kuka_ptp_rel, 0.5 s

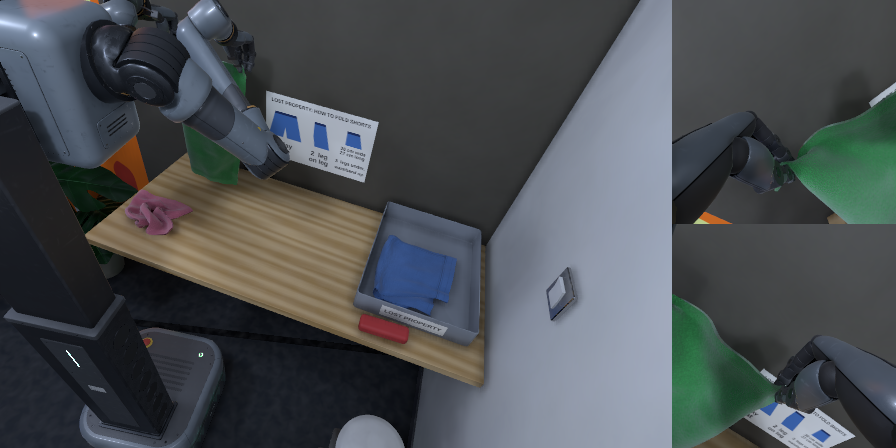R joints 20 37 -24 133 6 -96 50, 545 -196 522, 24 -5 -97, 96 -16 25, 0, tips 14 41 124, 24 52 124, 6 52 126, -13 47 121. L joints 46 37 -47 121 17 -87 60, 584 26 530, 26 -3 -96, -95 15 -26, 0, tips 16 -37 124, 24 -52 125, 6 -52 125, -13 -48 121. Torso joints 939. Base. Camera -496 -589 954, 73 2 -69, 15 -98 14

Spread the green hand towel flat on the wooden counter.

R: PTP_REL {A1 -0.95, A2 0.50, A3 1.23, A4 0.53, A5 0.64, A6 0.41, A7 -0.63}
